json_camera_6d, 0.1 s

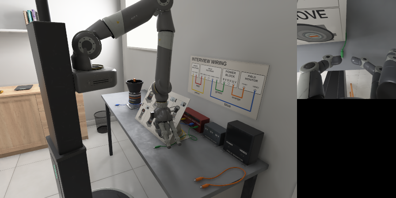R 76 207 932, 3 96 26, 40 23 -89, 24, tips 0 -25 158, 30 122 159, 0 22 160, -30 125 157. Base. Camera 579, 1 -94 -33
{"arm": {"position": [0.076, 0.207, 0.932], "rotation": [0.915, -0.133, 0.381, 0.403, 0.230, -0.886], "gripper": 0.024, "thumb": [0.000, -0.025, 0.158], "index": [0.030, 0.122, 0.159], "middle": [0.000, 0.022, 0.160], "ring": [-0.030, 0.125, 0.157]}, "base": [0.000, 0.000, 0.000]}

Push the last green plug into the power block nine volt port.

{"arm": {"position": [0.063, 0.223, 0.945], "rotation": [0.981, -0.058, 0.187, 0.196, 0.284, -0.939], "gripper": 0.024, "thumb": [0.000, -0.025, 0.158], "index": [0.030, 0.125, 0.156], "middle": [0.000, 0.022, 0.160], "ring": [-0.030, 0.126, 0.157]}, "base": [0.000, 0.000, 0.000]}
